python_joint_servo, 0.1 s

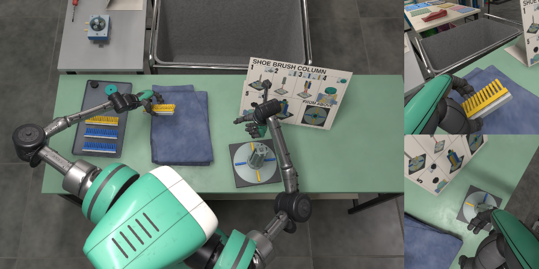R joints 70 20 -49 88 68 -114 121, 491 -19 303, -23 65 -73, 34 -65 -68, 50, tips 15 14 124, 24 79 125, 6 80 125, -10 40 66, -22 39 60. L joints 51 96 -70 119 78 -28 52, 432 334 170, 4 -47 -88, -97 -23 7, 38, tips 15 -21 124, 24 -74 125, 6 -73 125, -10 -43 56, -22 -41 51. Torso joints 329. Base. Camera -36 -137 1531, 32 17 -93, 50 -86 1
right.servo_j([1.228, 0.348, -0.851, 1.538, 1.190, -1.982, 2.110])
right.gripper.move(0.050)
right.move_thumb(0.015, 0.014, 0.124)
right.move_index(0.024, 0.079, 0.125)
right.move_middle(0.006, 0.080, 0.125)
right.move_ring(-0.010, 0.040, 0.066)
right.move_little(-0.022, 0.039, 0.060)
left.servo_j([0.891, 1.677, -1.216, 2.072, 1.355, -0.493, 0.910])
left.gripper.move(0.038)
left.move_thumb(0.015, -0.021, 0.124)
left.move_index(0.024, -0.074, 0.125)
left.move_middle(0.006, -0.073, 0.125)
left.move_ring(-0.010, -0.043, 0.056)
left.move_little(-0.022, -0.041, 0.051)
torso.move(0.329)
base.move(0.000, 0.000, 0.000)

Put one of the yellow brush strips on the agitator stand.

right.servo_j([1.417, 0.194, -1.001, 1.227, 1.339, -2.009, 2.238])
right.move_middle(0.006, 0.079, 0.125)
right.move_little(-0.021, 0.039, 0.060)
left.servo_j([0.912, 1.600, -1.194, 2.116, 1.321, -0.491, 1.015])
left.gripper.move(0.023)
left.move_thumb(0.017, -0.047, 0.117)
left.move_index(0.023, -0.060, 0.123)
left.move_middle(0.006, -0.061, 0.121)
left.move_little(-0.021, -0.041, 0.051)
torso.move(0.330)
